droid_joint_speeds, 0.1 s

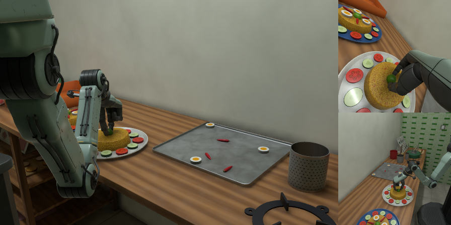R joints -25 22 119 -6 -104 7, 586 234 66, 0 0 -100, 97 25 0, 15, tips 19 31 148, 21 77 150, 8 53 82, -13 49 73. Torso joints 523. Base. Camera -354 -586 547, 82 47 -33, 49 -87 -4

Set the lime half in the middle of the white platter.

[0.00, 0.02, 0.00, 0.00, -0.02, 0.00, 0.87, 0.000, -0.030, 0.000, -0.003, 0.041, 0.008, 0.000, 0.000, 0.000, 0.000, 0.000, 0.000, 0.000, 0.000, 0.000, 0.00]
